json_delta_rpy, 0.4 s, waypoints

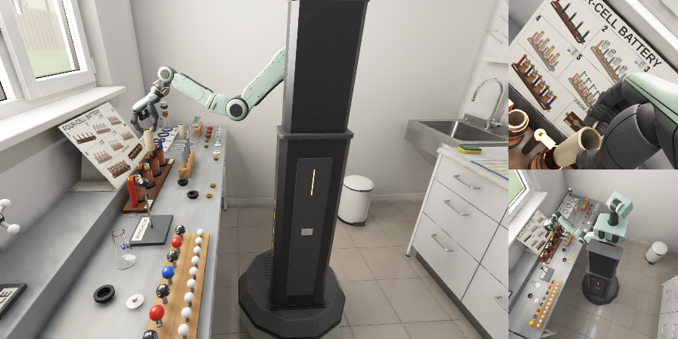R 180 694 254, 1 -1 -100, -18 98 -1, 31, tips 20 29 148, 31 79 150, 8 80 150, -13 51 67. Base. Camera -1045 278 627, 90 -6 -44, -6 -100 1

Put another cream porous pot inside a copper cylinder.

{"arm": {"position": {"x": -0.8, "y": 2.5, "z": -72.7}, "rotation": {"roll": -0.1, "pitch": 0.0, "yaw": 0.0}, "grip": 0.15, "thumb": {"thumb_x": 2.0, "thumb_y": 19.8, "thumb_z": -5.1}, "index": {"index_x": -2.1, "index_y": -9.7, "index_z": -2.2}, "middle": {"middle_x": -0.2, "middle_y": -10.9, "middle_z": -4.0}, "ring": {"ring_x": 0.0, "ring_y": 0.0, "ring_z": -0.1}}, "base": {"forward": 0.2, "left": 0.0, "turn_left": 0.0}}
